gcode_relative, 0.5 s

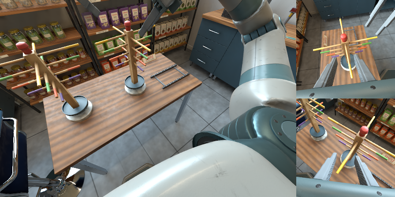R 582 -283 1231, 50 36 -79, 58 -81 0, 54. L 704 -117 1291, 7 -64 -77, -99 -10 0, 50. Base. Camera 122 -39 1423, 54 -30 -79, -49 -87 0

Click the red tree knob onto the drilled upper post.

M2
